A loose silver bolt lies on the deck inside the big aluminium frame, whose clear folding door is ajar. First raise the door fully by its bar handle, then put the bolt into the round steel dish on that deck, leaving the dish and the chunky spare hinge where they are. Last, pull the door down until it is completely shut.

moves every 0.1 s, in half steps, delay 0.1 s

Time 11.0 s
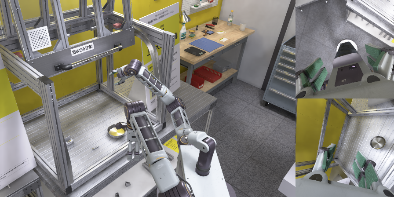C535 R462742649446568550550574455062e564773622 L499733480501600500497500600112e539700390

R501602463484500483500
R501602466484500483500
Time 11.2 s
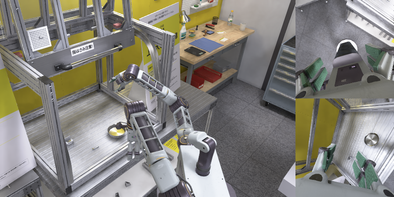C535 R462750646450573547554569451062e569771623 L499733479501600500497500600112e539700390

R500602467484498483500
R497600467484498483500
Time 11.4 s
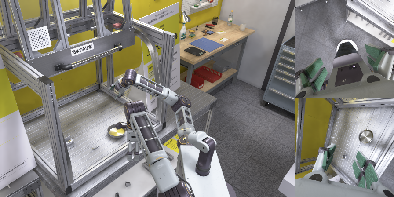C535 R461765641456580542559561447062e573770623 L499733480501600500497500600112e539700390

R491598470485500484500
R485598473485500484486
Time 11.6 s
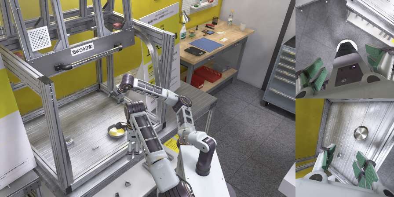C535 R460776638461585537563553444062e574770623 L499733480501600500497500600112e539700390

R481600477485498484500
R478598480486498485500
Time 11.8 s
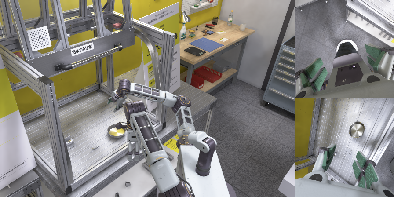C535 R458788636466589532566546441058e573770623 L499733480501600500497500600112e539700390

R475596482486500485500
R471596486488500487500
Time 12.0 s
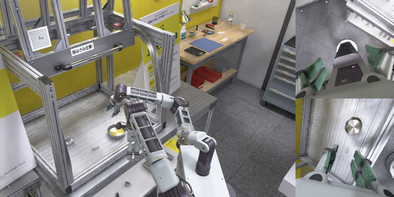C535 R455799634471592527569539439048e570772623 L499733480501600500497500600112e539700390

R466596490488498487500
R463594493489498488500
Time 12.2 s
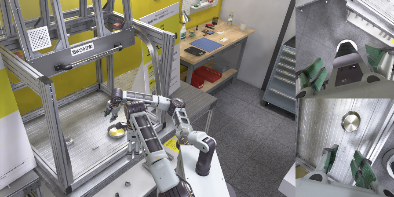C535 R451811633476595522571532437048e565775623 L499733480501600500497500600112e539700390

R459590495489500488500
R458590496489500488500e430544481
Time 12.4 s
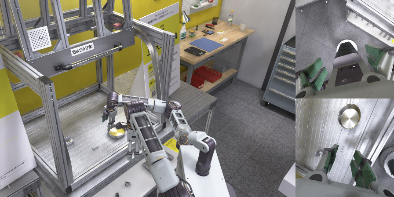C535 R446821632481597517573526436048e559780622 L499733480501600500497500600112e539700390

R456592497492500488500
R455588499493500490500
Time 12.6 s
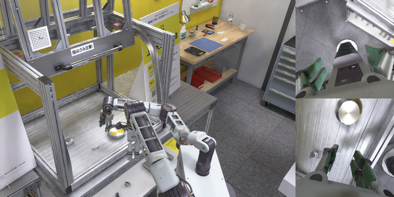C535 R441832632486598512574519435048e552785620 L499733480501600500497500600112e539700390

R456588497490500490500
R456586497490498490500
